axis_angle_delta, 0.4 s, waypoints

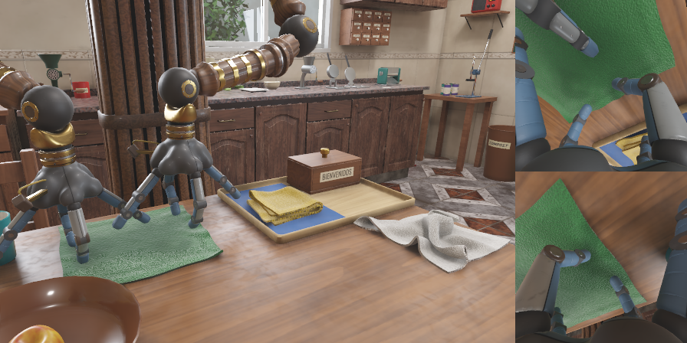R 420 -313 21, 0 3 -100, -99 -16 0, 61, tips 0 -40 179, 146 0 157, -1 40 179, -146 0 158. L 435 -89 48, 0 -3 -100, -99 -16 0, 62, tips 0 41 179, 146 0 157, 0 -41 179, -146 0 158. Base. Camera 1167 -307 389, -83 47 -30, 49 87 0

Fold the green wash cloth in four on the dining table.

right position: 0.0 -1.1 -0.1; rotation: 0.02 0.13 -0.99 0.6; gripper: 6.3; thumb: 0.0 -0.1 -0.1; index: 0.0 0.0 0.0; middle: 0.1 0.1 0.0; ring: 0.0 0.0 0.0
left position: 0.0 -0.8 -0.7; rotation: 0.73 0.55 -0.41 0.5; gripper: 6.3; thumb: 0.0 0.0 0.0; index: 0.0 0.0 0.0; middle: 0.0 0.0 0.0; ring: -0.1 0.0 0.0
base: 0.0 0.0 0.0
